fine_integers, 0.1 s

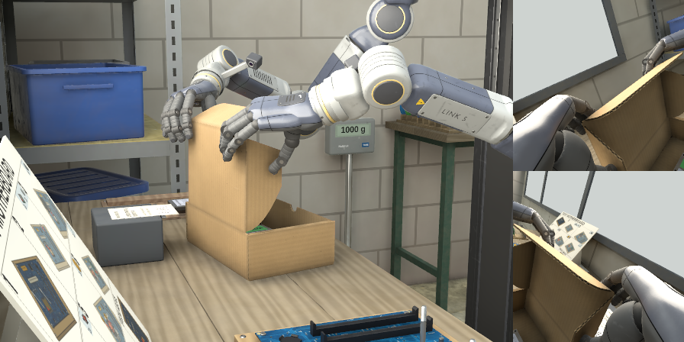R 615 -108 1014, 19 50 -85, 82 40 41, 58, tips 15 11 124, 21 83 125, 4 83 125, -13 84 121, -27 86 110. L 621 103 1013, 15 -51 -85, -80 44 -41, 57, tips 15 -11 124, 21 -83 125, 4 -83 125, -12 -84 122, -27 -86 109. Base. Camera 1116 977 1186, -49 -85 -19, -87 50 -1
61470,-10813,101369,-14574,-25492,-8372,5753,1503,1076,12423,2098,8344,12516,421,8314,12512,-1272,8367,12140,-2729,8623,10952,62073,10308,101289,13765,-25762,8228,5737,1468,-1080,12430,2077,-8299,12531,413,-8333,12536,-1235,-8352,12152,-2742,-8584,10943,0,0,0

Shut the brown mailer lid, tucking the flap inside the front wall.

59799,-10600,100026,-13640,-25050,-8234,5623,1681,1155,12433,2102,8330,12518,424,8333,12515,-1270,8386,12141,-2730,8618,10954,60345,10306,100042,12859,-25311,7999,5611,1801,-1184,12354,2077,-8311,12532,416,-8352,12540,-1233,-8370,12153,-2733,-8583,10944,-15,2,0
